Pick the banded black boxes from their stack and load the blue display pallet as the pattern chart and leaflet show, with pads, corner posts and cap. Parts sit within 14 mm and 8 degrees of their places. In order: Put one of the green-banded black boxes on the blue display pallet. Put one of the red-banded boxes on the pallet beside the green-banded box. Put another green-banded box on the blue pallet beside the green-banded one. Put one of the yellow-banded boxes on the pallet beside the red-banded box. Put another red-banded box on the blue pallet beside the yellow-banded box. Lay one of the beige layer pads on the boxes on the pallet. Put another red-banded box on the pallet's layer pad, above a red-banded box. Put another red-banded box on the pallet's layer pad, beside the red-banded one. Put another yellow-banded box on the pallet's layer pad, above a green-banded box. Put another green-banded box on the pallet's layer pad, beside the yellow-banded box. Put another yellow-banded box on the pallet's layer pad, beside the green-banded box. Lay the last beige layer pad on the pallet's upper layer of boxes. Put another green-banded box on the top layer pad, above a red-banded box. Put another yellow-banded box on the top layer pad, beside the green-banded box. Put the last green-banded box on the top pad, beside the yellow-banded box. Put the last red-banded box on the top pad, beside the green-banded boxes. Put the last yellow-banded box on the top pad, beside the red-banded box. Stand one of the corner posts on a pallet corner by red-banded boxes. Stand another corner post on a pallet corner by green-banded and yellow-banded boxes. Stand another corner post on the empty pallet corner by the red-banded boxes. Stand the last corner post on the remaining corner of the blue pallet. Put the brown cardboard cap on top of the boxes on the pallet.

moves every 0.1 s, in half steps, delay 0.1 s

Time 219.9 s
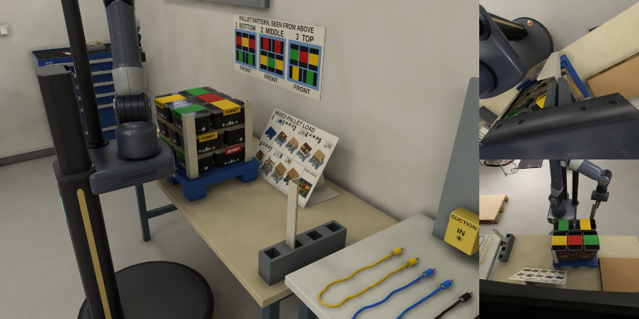C528 R390617656501600499474501597003e405523578

R545500603503552501500
R580498588502550499500
R601498569500546500500
R611498560502544499500
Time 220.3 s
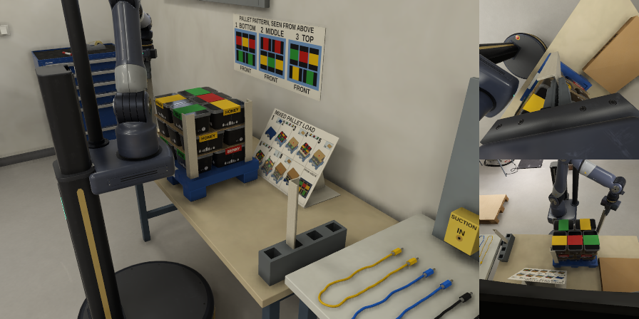C528 R401617677500600499511501599003e404528597

R610498556502542499500
R610498556502542499500
R612498555499542498500
R609498554499542498500
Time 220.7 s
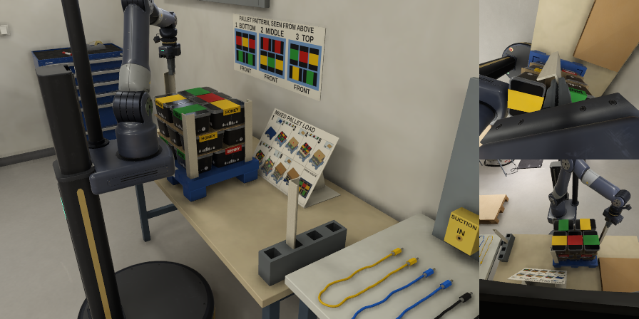C528 R422617689500600500539500592003e412533609

R612498555502544499500
R612500557502544499500
R607500555500542500500
R602502546499540498500
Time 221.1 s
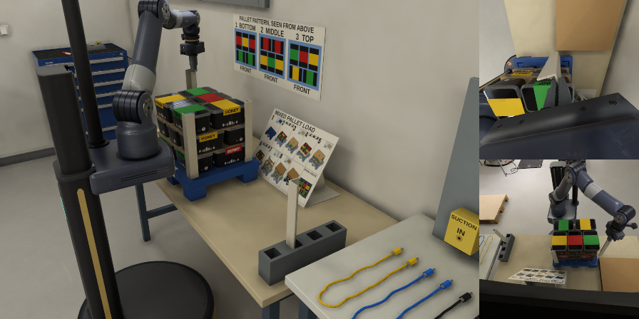C528 R448617703500600499569501572003e422542622

R591504528501534497500
R561508495502522499500
R530512463502510499500
R508510451
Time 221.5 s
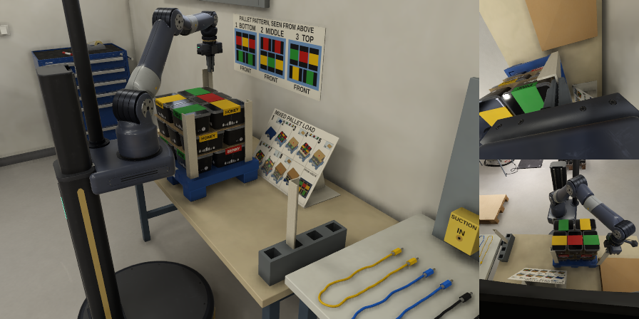C528 R465619707500600500583501556003e432552630

R498512454
R495512464
R495508470
R497502482
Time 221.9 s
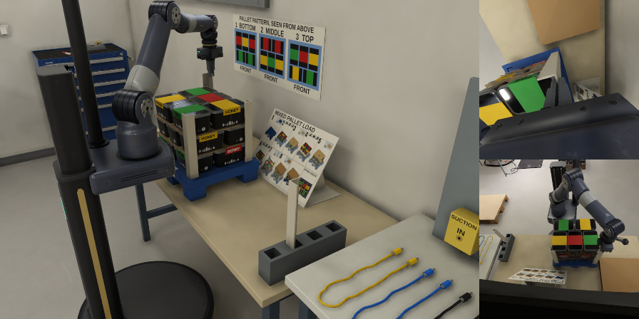C528 R465622698500600500583500555003e431546623

R498500492
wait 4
R499496496
hold
hold
